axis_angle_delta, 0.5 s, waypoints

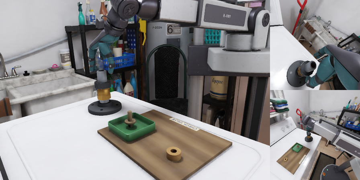R 439 -535 151, 1 0 -100, -47 -88 -1, 74, tips 14 3 121, 24 91 122, 7 93 123, -8 29 69, -18 31 61. Camera 1085 -270 287, -93 -21 -30, -21 98 -4

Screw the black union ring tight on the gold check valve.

position: -5.5 4.1 5.8; rotation: -0.03 0.01 1.00 19.0; gripper: 9.0; thumb: 0.1 -0.8 0.0; index: 0.0 0.7 -0.2; middle: 0.0 0.7 0.0; ring: -0.1 0.2 0.8; little: 0.0 0.1 0.9
